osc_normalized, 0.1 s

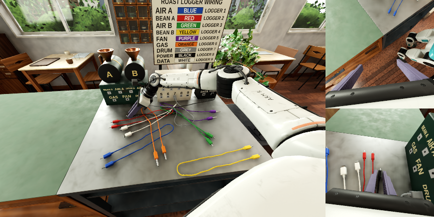R 650 -112 858, 25 56 -79, 91 -41 0, 20. L 327 393 1021, 16 -20 -97, -77 -64 0, 128. Base. Head -29 40. Camera 144 -41 1303, 67 -37 -64, -49 -87 0

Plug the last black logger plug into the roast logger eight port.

[-0.003, -0.004, 0.001, 0.000, 0.000, 0.000, 0.69, 0.000, 0.000, 0.000, 0.000, 0.000, 0.000, -1.00, 0.000, 0.000, 0.000, 0.000, 0.000]
